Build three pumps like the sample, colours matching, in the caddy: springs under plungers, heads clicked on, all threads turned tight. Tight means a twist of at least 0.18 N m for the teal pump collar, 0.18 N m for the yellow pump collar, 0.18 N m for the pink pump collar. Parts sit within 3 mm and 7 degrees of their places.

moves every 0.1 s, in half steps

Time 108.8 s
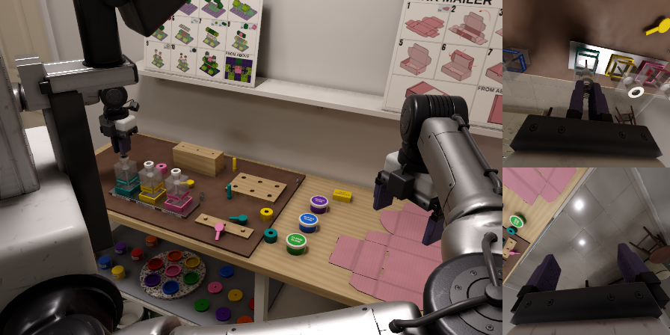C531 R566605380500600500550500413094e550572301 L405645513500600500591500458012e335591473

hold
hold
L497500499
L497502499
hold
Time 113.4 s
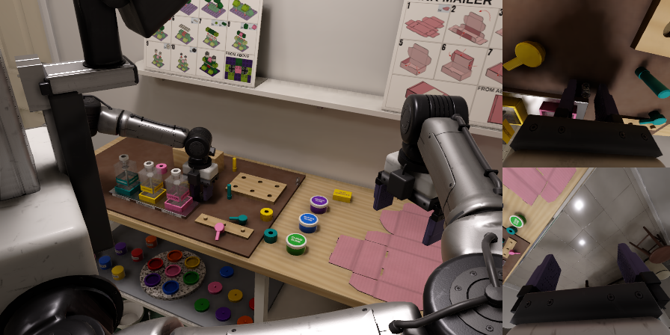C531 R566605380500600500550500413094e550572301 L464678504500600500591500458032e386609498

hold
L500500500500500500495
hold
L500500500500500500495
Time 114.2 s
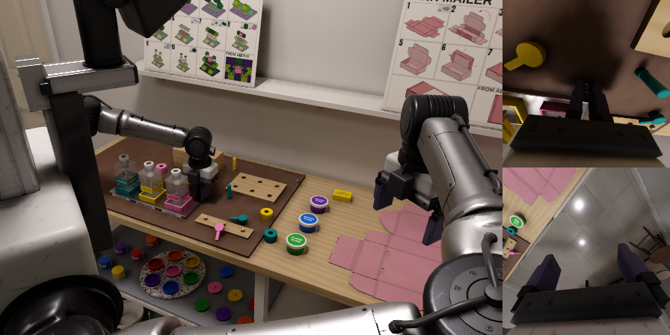C531 R566605380500600500550500413094e550572301 L464678504500600500591500458013e386609498

hold
L500500500500500500496
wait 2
L498474501
L493444504
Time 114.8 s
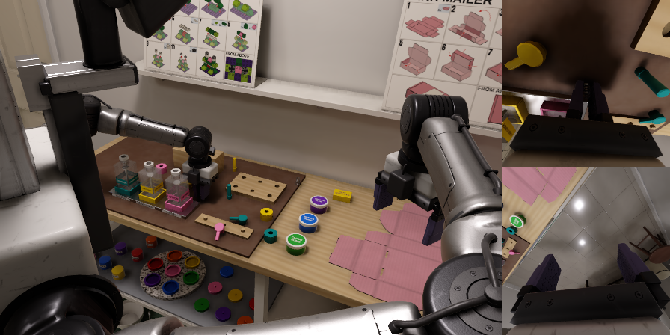C531 R566605380500600500550500413094e550572301 L464676504500600500591500458013e386609498

L474418512
L452408517
L433408518500502500500
L419414514
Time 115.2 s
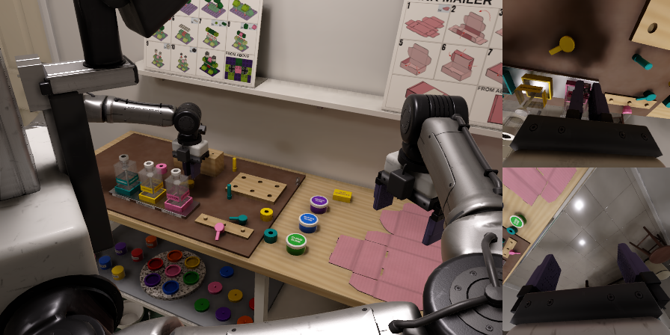C531 R566605380500600500550500413094e550572301 L455658507500600500590500457013e375602496

L411422503
L406430490
L407448480498498501500
L414468476
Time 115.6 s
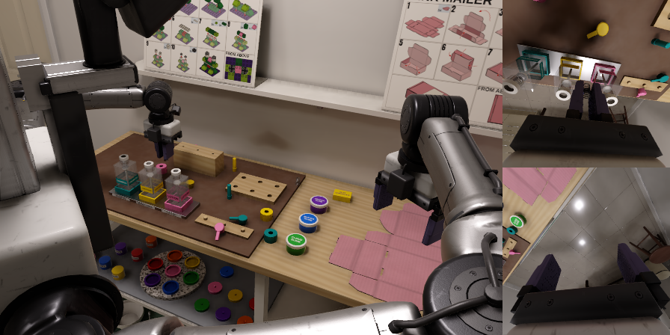C531 R566605380500600500550500413094e550572301 L439645507500600500590500457013e356596489

L437490480
L461508487e463498479
L483510493
hold
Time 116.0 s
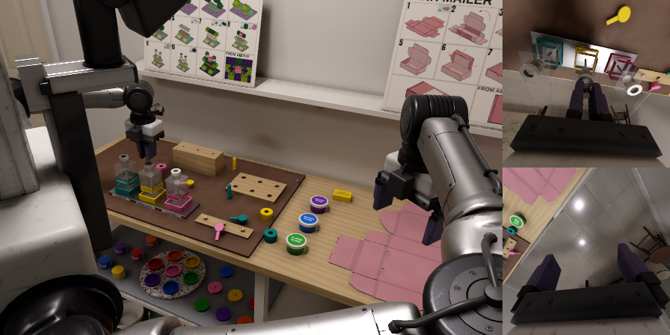C531 R566605380500600500550500413094e550572301 L427643503500600499591500458013e347594483

hold
hold
L501504502
L498508501
L498506501
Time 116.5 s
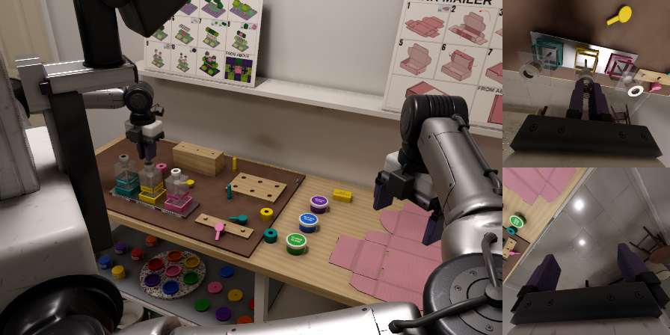C531 R566605380500600500550500413094e550572301 L427644503500600499591500458013e347594483

hold
hold
L500506500
L500512500
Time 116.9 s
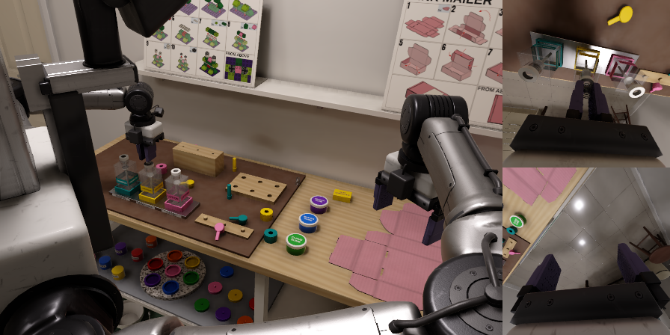C531 R566605380500600500550500413094e550572301 L426645503500600499591500458013e347594483

L500518500
L500518500
L500512500
hold
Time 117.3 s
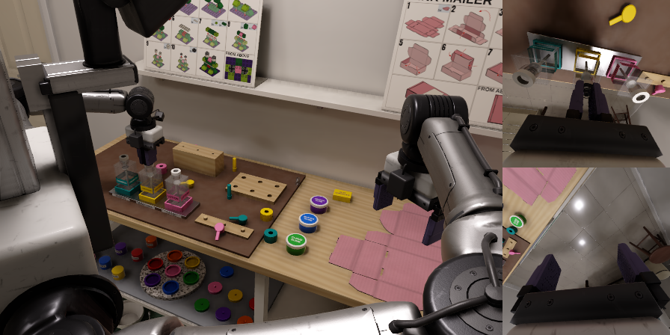C531 R566605380500600500550500413094e550572301 L426648503500600499591500458013e348594483

hold
hold
L500500500500500500513
hold
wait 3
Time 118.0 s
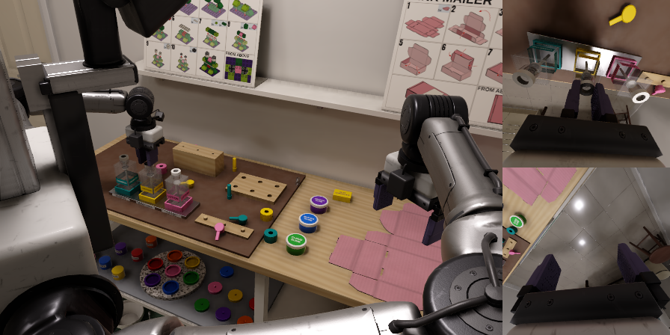C531 R566605380500600500550500413094e550572301 L426648503500600499591500458026e348594483

hold
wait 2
L515488503502500499512
L533478507504502500500
L568484516506506499500
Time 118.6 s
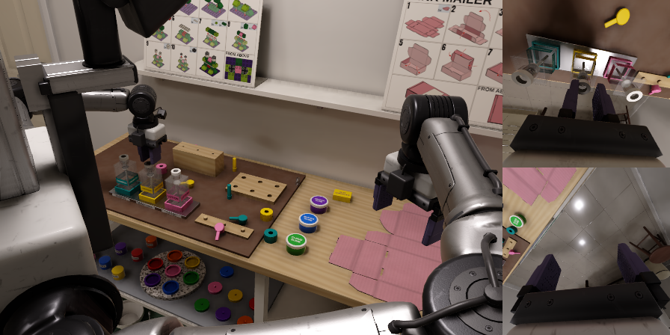C531 R566605380500600500550500413094e550572301 L428646504500600500591500458026e350595485

L597498523509506495500
L619512526511508494500
L629520528512508493500
L632524529512510493500
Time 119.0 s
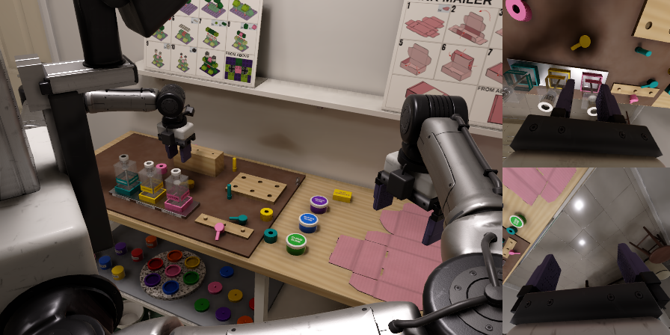C531 R566605380500600500550500413094e550572301 L452647509504600507588500453038e370599495

L632528529512510493500
L633530530512508493500e617520523
L633532530513508491500
L631530531513508491500
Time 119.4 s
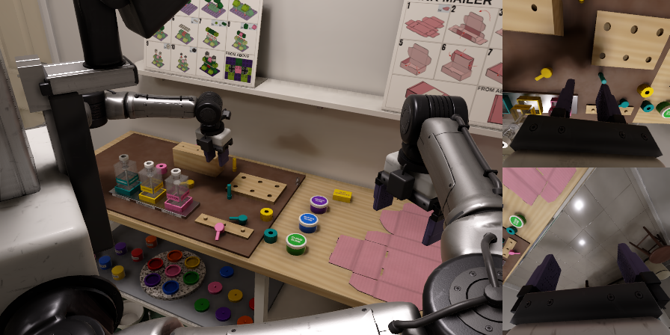C531 R566605380500600500550500413094e550572301 L476652514508599514585500448038e394604499

L630532530514508492500
L630532530514508492500
L632532529513510491500e622520482
L631532531513510491500e619518472
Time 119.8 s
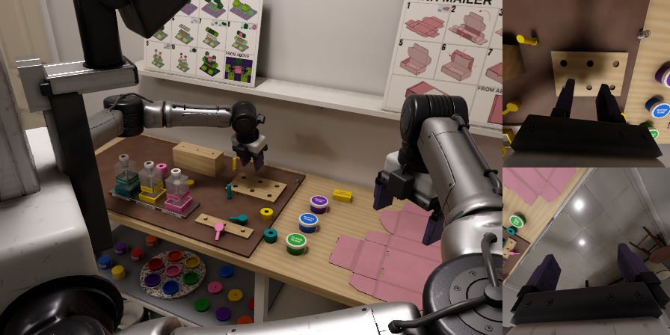C531 R566605380500600500550500413094e550572301 L504659520515596522582500443038e419609497

L629532532515508490500e620518462
L626534531513508491500e627520449
L619532526511508492500
L594528522510506493500
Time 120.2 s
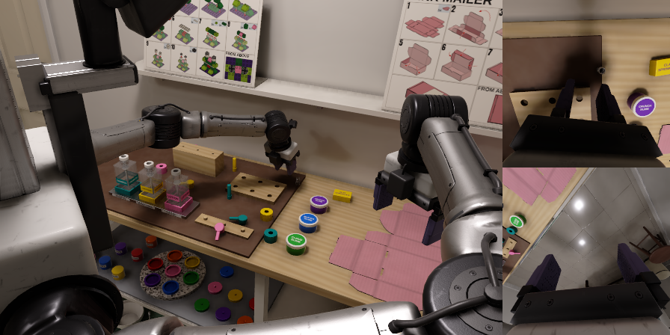C531 R566605380500600500550500413094e550572301 L533666526523593529578500437038e446613487

L564526517508504493500
L529516512
L510506506
L500500504
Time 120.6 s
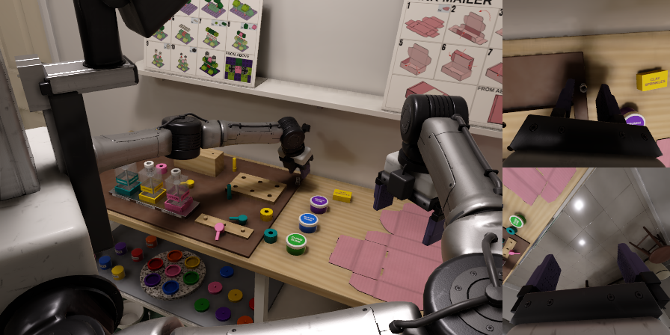C531 R566605380500600500550500413094e550572301 L542670528526591532577500436038e457615479

hold
L498504501502500499495
L499524503
L499544503
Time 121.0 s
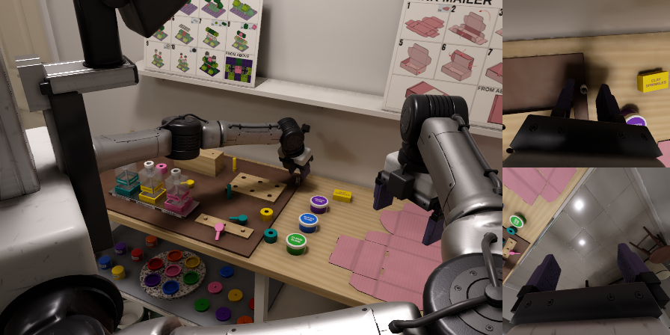C531 R566605380500600500550500413094e550572301 L542671529527591532577500436036e457616478

L500536500
L500514500500500500495
hold
L501500502500500500495
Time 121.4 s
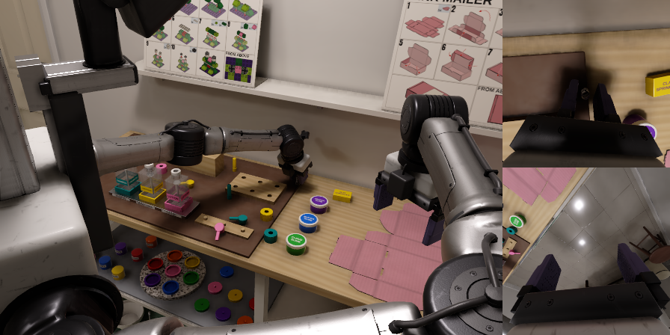C531 R566605380500600500550500413094e550572301 L542676529527591532577500436028e459618477

hold
L499500498500500500495
hold
L499500503500500500495
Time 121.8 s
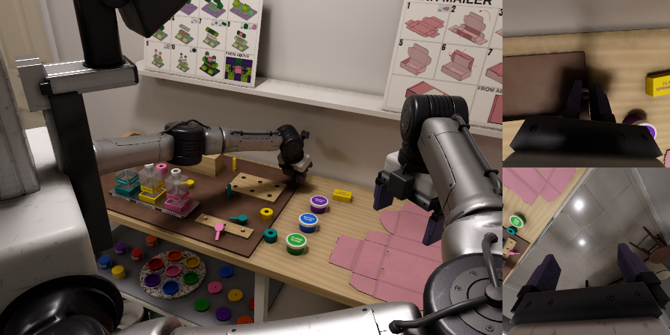C531 R566605380500600500550500413094e550572301 L542676529527591532577500436018e458619477

hold
L502500499500500500496
hold
L500500500
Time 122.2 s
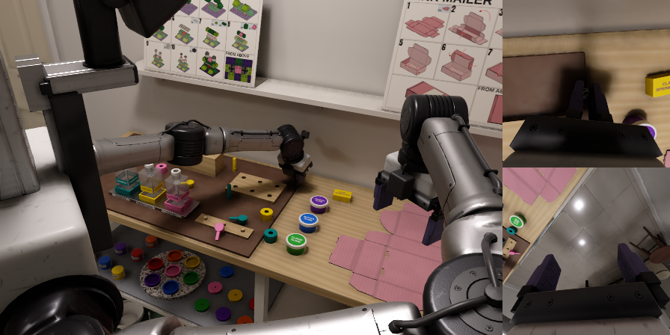C531 R566605380500600500550500413094e550572301 L542676529527591532577500436012e459618476

hold
hold
L494486497500500500505
L482470492
L456460485500496500500
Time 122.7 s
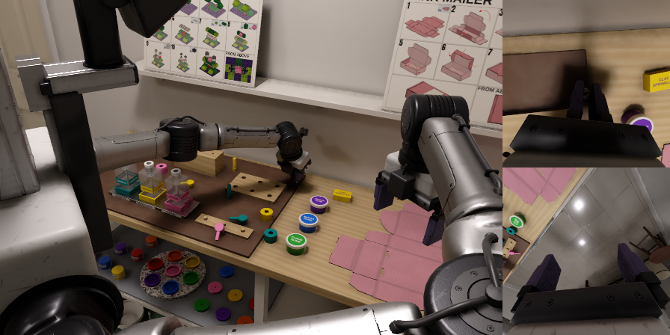C531 R566605380500600500550500413094e550572301 L540672528527591533577500436012e455617480

L432460475498494501500e397476565
L409462467498492501500e385472565
L397462461498492501500e380472556
L390460457498492501500
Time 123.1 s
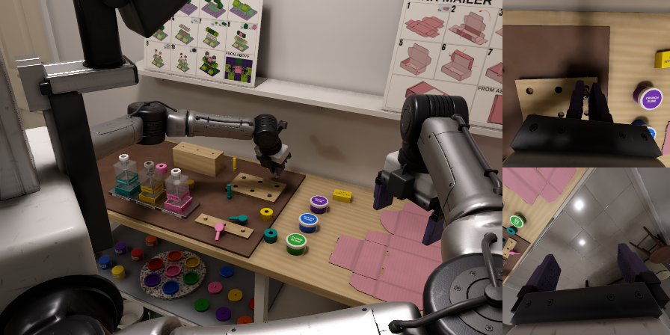C531 R566605380500600500550500413094e550572301 L523665522525591534580500440012e432612493

L389460455498492501500
L388458456498490501500
L388460458498490501500
L389460460500490500500
